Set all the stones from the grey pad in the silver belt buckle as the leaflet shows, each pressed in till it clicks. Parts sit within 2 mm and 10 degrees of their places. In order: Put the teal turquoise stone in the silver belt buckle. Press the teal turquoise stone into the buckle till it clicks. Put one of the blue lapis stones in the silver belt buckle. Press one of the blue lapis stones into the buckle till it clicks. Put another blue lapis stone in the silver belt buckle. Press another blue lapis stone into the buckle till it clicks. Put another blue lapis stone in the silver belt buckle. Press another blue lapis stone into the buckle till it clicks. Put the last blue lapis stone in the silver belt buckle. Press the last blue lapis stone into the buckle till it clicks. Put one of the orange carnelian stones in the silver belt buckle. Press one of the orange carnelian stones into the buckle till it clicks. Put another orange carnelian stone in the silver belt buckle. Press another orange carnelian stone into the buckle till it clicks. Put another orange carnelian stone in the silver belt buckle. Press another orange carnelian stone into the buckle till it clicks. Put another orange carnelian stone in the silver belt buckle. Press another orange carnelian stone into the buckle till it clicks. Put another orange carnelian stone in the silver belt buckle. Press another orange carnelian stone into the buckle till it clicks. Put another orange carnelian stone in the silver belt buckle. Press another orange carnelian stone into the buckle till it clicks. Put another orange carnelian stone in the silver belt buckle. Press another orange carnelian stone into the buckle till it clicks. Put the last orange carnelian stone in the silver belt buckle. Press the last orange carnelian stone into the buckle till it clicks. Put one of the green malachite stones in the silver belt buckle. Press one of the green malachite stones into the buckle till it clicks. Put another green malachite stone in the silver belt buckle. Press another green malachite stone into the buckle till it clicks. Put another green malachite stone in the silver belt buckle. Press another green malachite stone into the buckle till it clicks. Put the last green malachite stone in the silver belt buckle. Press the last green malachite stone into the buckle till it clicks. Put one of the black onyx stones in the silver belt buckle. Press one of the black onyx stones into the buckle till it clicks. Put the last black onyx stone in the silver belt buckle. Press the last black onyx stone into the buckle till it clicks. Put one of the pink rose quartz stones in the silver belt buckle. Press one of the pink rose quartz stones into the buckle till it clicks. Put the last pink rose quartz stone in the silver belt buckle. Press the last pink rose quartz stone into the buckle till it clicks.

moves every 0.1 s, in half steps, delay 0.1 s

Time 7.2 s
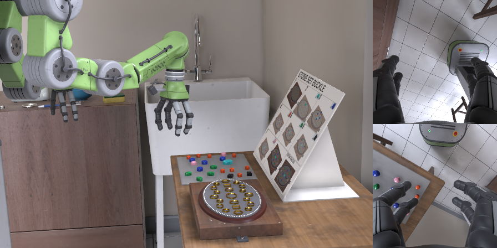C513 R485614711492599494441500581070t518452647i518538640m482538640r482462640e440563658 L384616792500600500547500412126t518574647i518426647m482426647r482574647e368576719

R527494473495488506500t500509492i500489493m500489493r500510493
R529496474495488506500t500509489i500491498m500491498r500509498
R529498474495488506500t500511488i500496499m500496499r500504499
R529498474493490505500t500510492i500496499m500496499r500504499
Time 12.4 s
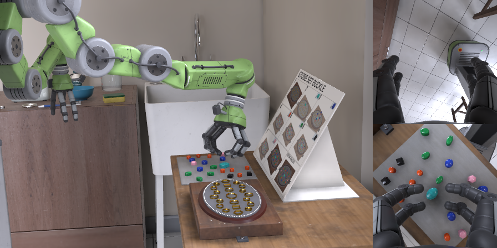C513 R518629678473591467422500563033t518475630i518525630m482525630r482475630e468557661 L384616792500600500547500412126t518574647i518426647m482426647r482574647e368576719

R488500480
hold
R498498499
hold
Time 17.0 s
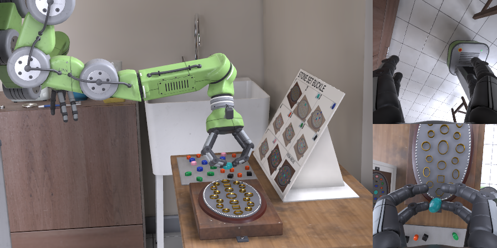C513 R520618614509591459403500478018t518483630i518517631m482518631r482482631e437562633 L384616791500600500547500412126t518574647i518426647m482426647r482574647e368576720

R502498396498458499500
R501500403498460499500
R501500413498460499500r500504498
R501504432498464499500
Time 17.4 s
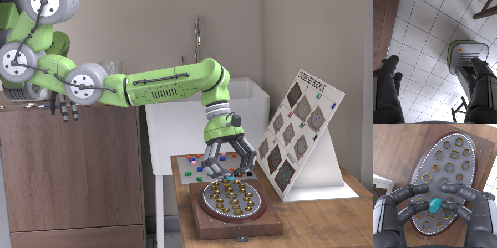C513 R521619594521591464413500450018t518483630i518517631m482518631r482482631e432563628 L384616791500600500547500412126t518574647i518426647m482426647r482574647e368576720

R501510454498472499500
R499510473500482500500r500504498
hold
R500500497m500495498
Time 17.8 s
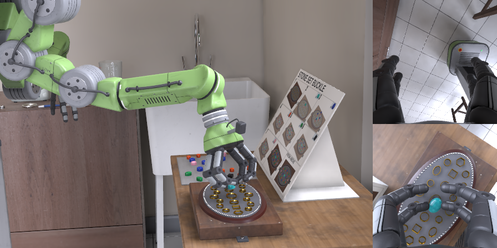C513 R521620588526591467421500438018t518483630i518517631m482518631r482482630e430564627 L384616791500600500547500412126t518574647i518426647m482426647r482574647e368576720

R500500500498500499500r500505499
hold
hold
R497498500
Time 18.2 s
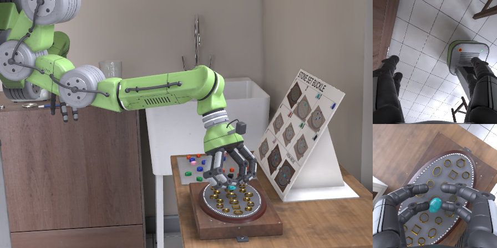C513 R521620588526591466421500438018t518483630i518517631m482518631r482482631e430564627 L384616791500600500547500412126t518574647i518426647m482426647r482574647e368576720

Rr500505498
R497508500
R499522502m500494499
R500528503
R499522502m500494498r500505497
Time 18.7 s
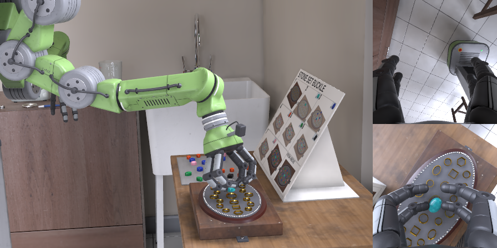C513 R521623588526591466421500438018t518483630i518517631m482518631r482482631e430565627 L384616791500600500547500412126t518574647i518426647m482426647r482574647e368576720

R497512500
R497506500
hold
hold
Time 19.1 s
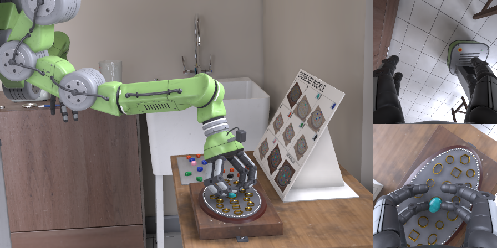C513 R521625588526590466421500438018t518483630i518517631m482517631r482482630e430566627 L384616791500600500547500412126t518574647i518426647m482426647r482574647e368576720

hold
R497504500t500494500i500506500m500501498r500499498
Rt500492500i500508500m500505498r500495498
Rm500506499r500494499
Rm500506500r500494500
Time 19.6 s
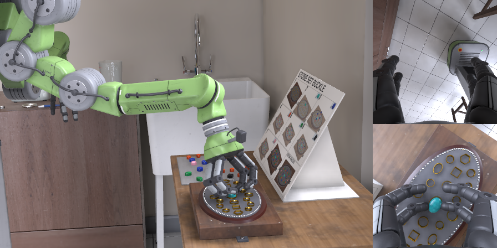C513 R521626588526591466421500438030t518476631i518523631m482520629r482480628e430566627 L384616791500600500547500412126t518574647i518426647m482426647r482574647e368576720

Rm500504502r500496502
hold
hold
hold
R498494499
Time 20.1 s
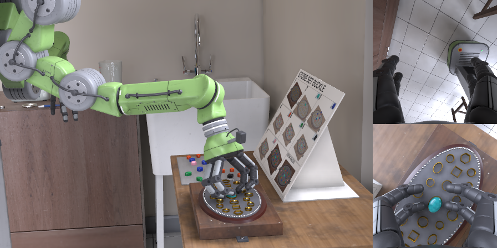C513 R521626588526591466421500438034t518475630i518525631m482525631r482475630e430566627 L384616791500600500547500412126t518574647i518426647m482426647r482574647e368576720

R498488499
R498480499
R498478499
R500482500
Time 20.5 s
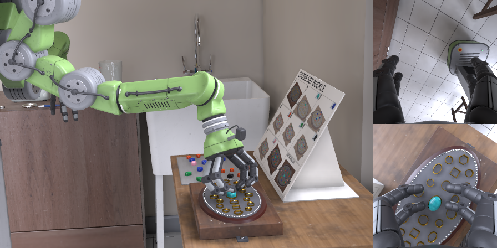C513 R521623588526590466421500438034t518475630i518525631m482525631r482475630e430565627 L384616791500600500547500412126t518574647i518426647m482426647r482574647e368576720

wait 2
R498498499
hold
Rt500507500i500495500m500495500r500505500
hold
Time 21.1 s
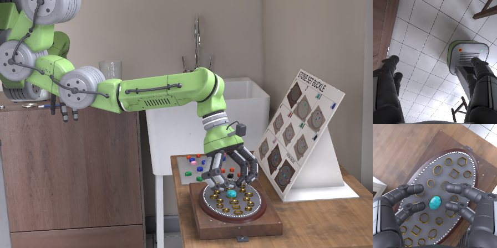C513 R521622588526591466421500438032t518476631i518524631m482524631r482476630e430565627 L384616791500600500547500412126t518574647i518426647m482426647r482574647e368576720

Ri500495500m500495500r500505500
Ri500495500m500495500r500505500
Rt500501500i500495500m500495500r500505500
Rt500502500i500495500m500495500r500505500
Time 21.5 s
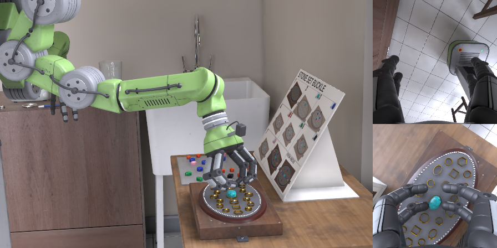C513 R521622588526591466421500438020t518482630i518518631m482518631r482482630e430565627 L384616791500600500547500412126t518574647i518426647m482426647r482574647e368576720

Rt500503500i500495500m500495500r500505500
Rt500503500i500495500m500495500r500505500
Rt500503500i500495500m500495500r500505500
Rt500504500i500495500m500495500r500505500
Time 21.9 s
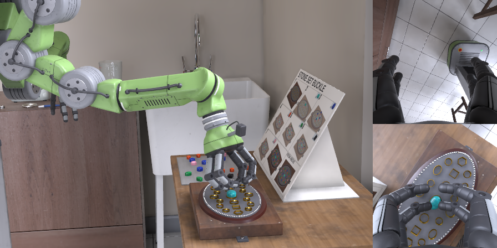C513 R521622588526591466421500438010t518485631i518512631m482512631r482488630e430565627 L384616791500600500547500412126t518574647i518426647m482426647r482574647e368576720

Rt500504500i500495500m500495500r500505500
Rt500504500i500495500m500495500r500505500
Rt500504500i500495500m500495500r500505500
Rt500504500
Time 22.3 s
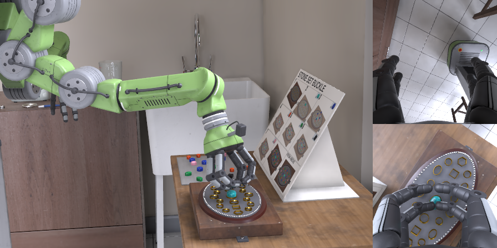C513 R521622588526591466421500438000t518490631i518506631m482507631r482493631e430565627 L384616791500600500547500412126t518574647i518426647m482426647r482574647e368576720

R498506499t500505500
R501516496t500500499i500499499r500502499
R502524494t500502498i500495497m500494497r500505497
R502532494r500505498
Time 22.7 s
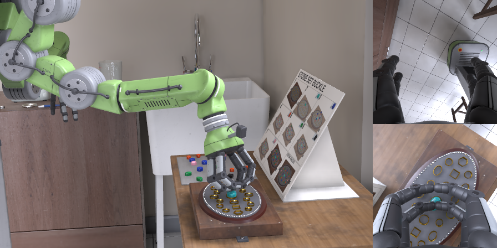C513 R522623588526590466421500438000t518492631i518505631m482506630r482494630e431565627 L384616792500600500547500412126t518574647i518426647m482426647r482574647e368576720

R502534494
R502532494
Rm500495500r500504500
Rt500502499
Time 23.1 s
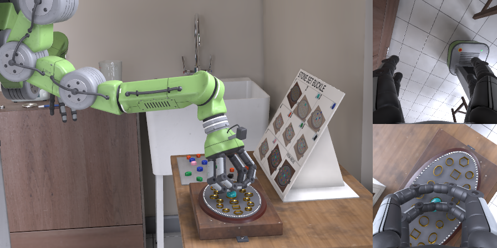C513 R522624588527591467422500438000t518492630i518504631m482507628r482494628e432566627 L383617792500600500547500412126t518574647i518426647m482426647r482574647e368576719

hold
R500520497t500500499i500499498m500497501r500501501
R500504500t500495500i500506500m500504503r500494503
R500488518t500489500i500514500m500512503r500486503
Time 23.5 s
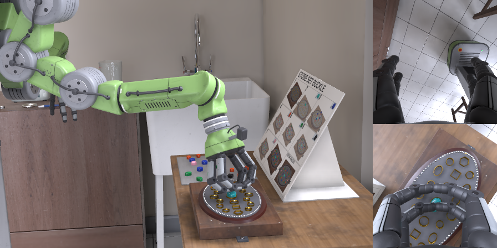C513 R522624588526591467422500438000t518491630i518506630m482507628r482494628e431566627 L384616791500600500547500412126t518574647i518426647m482426647r482574647e368576719

R499474548t500488501i500516500m500515502r500484502
R498470578i500512500m500513501
R496482600m500506500r500495500
R495492607
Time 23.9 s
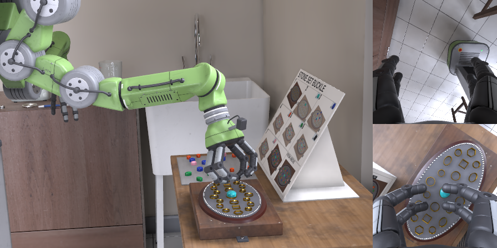C513 R522619602526590466421500438026t518479631i518521630m482522630r482479630e429564629 L384616791500600500547500412126t518574647i518426647m482426647r482574647e368576720

R496498610i500500501m500499500
R494502609
R493502610i500499500
R489502609
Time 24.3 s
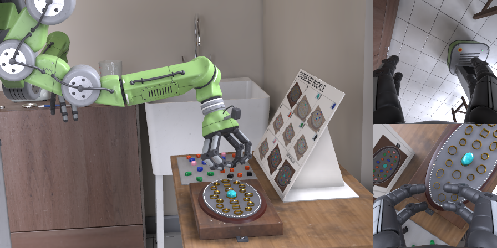C513 R521619625526590466421499438026t518478631i518521631m482521630r482479630e429565633 L384616791500600500547500412126t518574647i518426647m482426647r482574647e368576720

R484500608
R479498609
R474498608
R471500605
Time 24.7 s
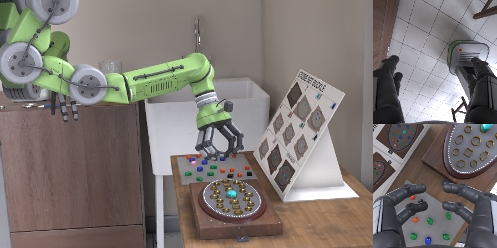C513 R518619648526590466421499438026t518478631i518521631m482521630r482479630e431564638 L384616791500600500547500412126t518574647i518426647m482426647r482574647e368576720

R467500604
R462500603
R459500601
R455506600
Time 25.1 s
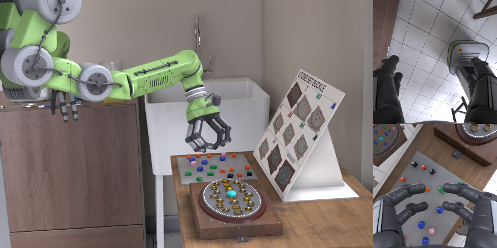C513 R510619669526590466421500438026t518478631i518521631m482521630r482479630e432564644 L384616791500600500547500412126t518574647i518426647m482426647r482574647e368576720

R453514599
R457526588
R465538572
R475542549
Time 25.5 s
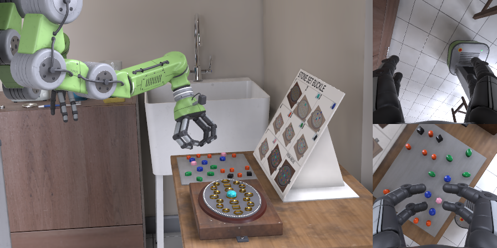C513 R502624688526590465421499438026t518478631i518521631m482521630r482479630e434565652 L384616792500600500547500412126t518574647i518426647m482426647r482574647e368576720

R485540524
R494530508
hold
hold
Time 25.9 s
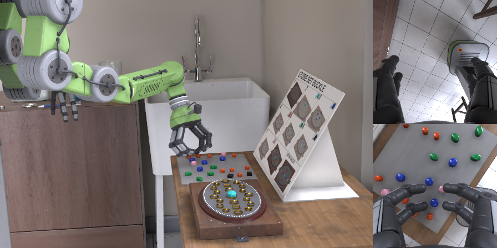C513 R500631692526590466421499438026t518478631i518521631m482521630r482479630e434567654 L384616792500600500547500412126t518574647i518426647m482426647r482574647e368576719

R500498497
hold
R500506497
R501516498
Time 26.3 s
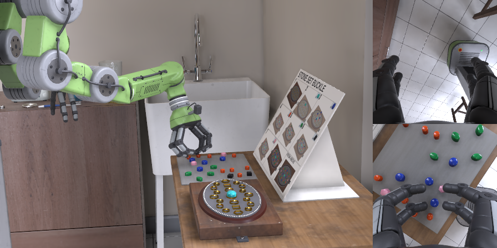C513 R500631692526590466421500438026t518478631i518521631m482521630r482479630e434568654 L384616792500600500547500412126t518574647i518426647m482426647r482574647e368576720

R501520498
R501520498
R500514497
hold
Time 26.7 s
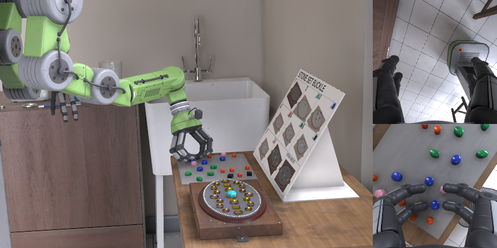C513 R500635692526590466421500438026t518478631i518521631m482521630r482479630e435569654 L384616792500600500547500412126t518574647i518426647m482426647r482574647e368576720

Rr500500501
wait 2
Rt500505499i500495500m500496500r500504500
hold
Rt500505500i500495500m500496501r500504501
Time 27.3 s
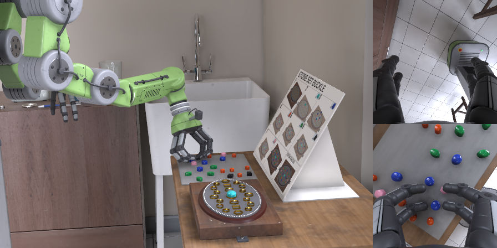C513 R500635692526591467421500438021t518481631i518519631m482519630r482481630e435569654 L384616792500600500547500412126t518574647i518426647m482426647r482574647e368576720

R497502497t500503500i500496500m500496501r500504501
Rt500502500r500504501
Rt500500499i500497499m500498499r500502499
Rt500503497i500492496m500492496r500508496
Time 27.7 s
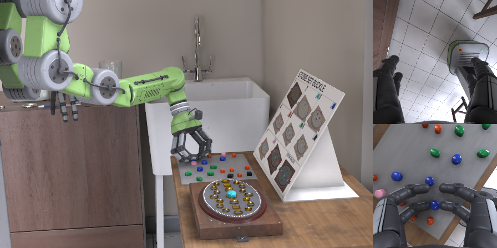C513 R500635692526591467421500438013t518485630i518514630m482516631r482484631e435569654 L384616792500600500547500412126t518574647i518426647m482426647r482574647e368576720

Rt500506496i500488493m500487493r500513493
Rt500506496i500489493m500487493
Rt500503499i500495498m500489495r500511495
R498496496t500496504i500510506m500499502r500501502
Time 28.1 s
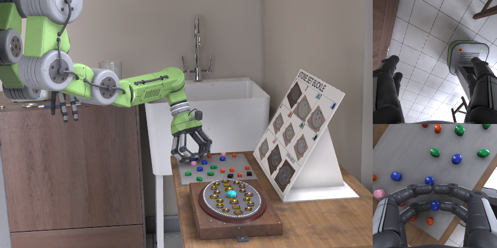C513 R500635692526591467421500438000t518490626i518504624m482514629r482486629e434569654 L384616792500600500547500412126t518574647i518426647m482426647r482574647e368576720

R498486496t500496504
R502470491
R507452482
R516442461r500503499
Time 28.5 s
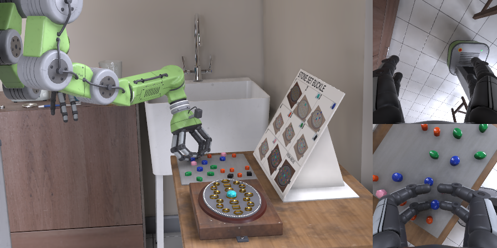C513 R501631691526591467421500438010t518486630i518513630m482515632r482485632e434567653 L384616792500600500547500412126t518574647i518426647m482426647r482574647e368576720

R526442433500502500500
R535452412m500497498
R539468401500504500500r500503498 L500498497
R540484393
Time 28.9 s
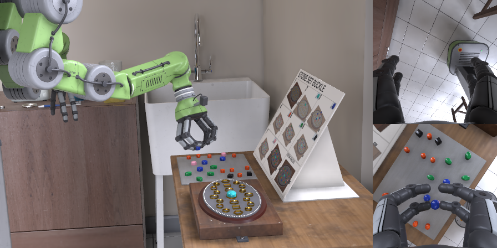C513 R506621677526591467421500439011t518486630i518514630m482515632r482485632e432565645 L384616792500600500547500412126t518574647i518426647m482426647r482574647e368576720

R537494394m500497498r500504498
R536498393497502500500m500496498
R534498391r500504498
R530500390498504499500
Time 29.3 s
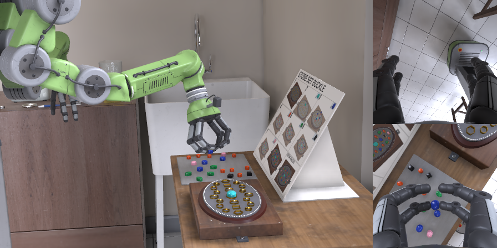C513 R514619655525591467420500440011t518486630i518514630m482515631r482485631e431566639 L384616791500600500547500412126t518574647i518426647m482426647r482574647e368576720

R526500389
R521500388498502499500
R518498389498502499500m500495497
R514498388r500505497
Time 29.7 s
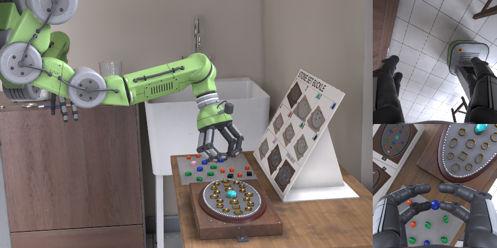C513 R520619632524591466419500442011t518486630i518514630m482515631r482485631e430567634 L384616791500600500547500412126t518574647i518426647m482426647r482574647e368576720

R511500388498502499500
R507500387498504499500m500495498
R504498387
R501498388e507492482
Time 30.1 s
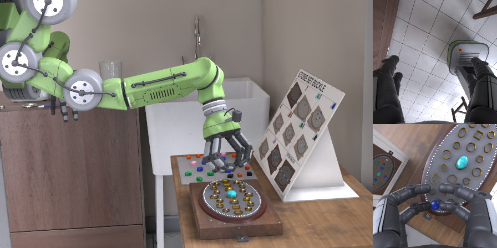C513 R522619609524591466418500443011t518486630i518514630m482515631r482485631e430567630 L384616791500600500547500412126t518574647i518426647m482426647r482574647e368576720

R498500388498502499500e511492480
R497500392r500505497
R496504404498502499500m500494498
R497506425r500506498
